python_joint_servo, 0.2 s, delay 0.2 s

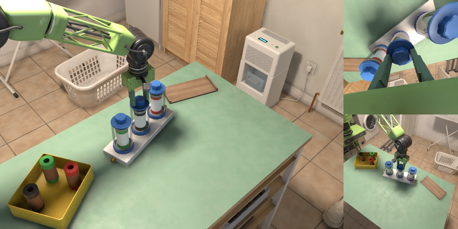R joints 3 46 75 0 58 -96, 1005 -45 179, 0 0 -100, -100 -6 0, 48. Torso joints 658. Base. Camera 520 -896 1054, 43 58 -69, 82 -58 3
arm.servo_j([0.047, 0.808, 1.315, -0.003, 1.020, -1.680])
arm.gripper.move(0.048)
torso.move(0.658)
base.move(0.000, 0.000, 0.000)

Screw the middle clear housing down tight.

arm.servo_j([0.047, 0.809, 1.314, -0.004, 1.020, -1.678])
arm.gripper.move(0.030)
